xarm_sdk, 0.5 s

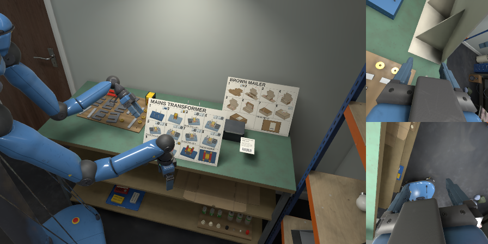R 590 -242 981, 0 0 -100, 0 -100 0, 94. L 593 225 1001, 46 -57 -68, -46 -81 37, 70. Base. Camera 358 -918 1936, 31 69 -65, 92 -38 4
right.set_servo_cartesian([590.3, -241.6, 981.3, 180.0, 0.1, 0.0])
right.set_gripper_position(850)
left.set_servo_cartesian([593.3, 225.1, 1001.3, 151.4, -39.2, -10.6])
left.set_gripper_position(633)
base.move(0.0, 0.0, 0.0)

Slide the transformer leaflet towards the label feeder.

right.set_servo_cartesian([590.0, -241.6, 981.6, 180.0, 0.0, 0.0])
left.set_servo_cartesian([565.2, 156.0, 997.2, 139.0, -41.6, -5.4])
base.move(-0.1, 0.1, 0.0)
